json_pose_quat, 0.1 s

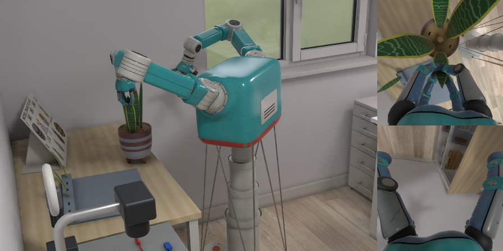R 418 -195 256, 36 9 -93, 89 27 37, 126, tips 0 -94 107, 94 0 109, 0 95 109, -95 0 109. L 401 263 305, 10 -25 -96, -36 -91 20, 4, tips 0 8 122, 8 0 124, 0 -9 123, -9 0 123. Base. Camera -779 1820 920, 47 -81 -35, -88 -48 -5
{"right": {"position": [0.418, -0.195, 0.256], "rotation": [0.117, 0.586, 0.788, 0.145], "gripper": 0.126, "thumb": [0.000, -0.094, 0.107], "index": [0.094, 0.000, 0.109], "middle": [0.000, 0.095, 0.109], "ring": [-0.095, 0.000, 0.109]}, "left": {"position": [0.401, 0.263, 0.305], "rotation": [0.114, 0.975, -0.174, 0.073], "gripper": 0.004, "thumb": [0.000, 0.008, 0.122], "index": [0.008, 0.000, 0.124], "middle": [0.000, -0.009, 0.123], "ring": [-0.009, 0.000, 0.123]}, "base": [0.000, 0.000, 0.000]}

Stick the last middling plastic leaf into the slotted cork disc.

{"right": {"thumb": [0.000, -0.095, 0.108], "index": [0.095, 0.000, 0.108], "ring": [-0.095, 0.000, 0.108]}, "left": {"position": [0.401, 0.263, 0.304], "gripper": 0.009, "thumb": [0.000, 0.011, 0.121], "index": [0.011, 0.000, 0.123], "middle": [0.000, -0.011, 0.122], "ring": [-0.012, 0.000, 0.122]}}
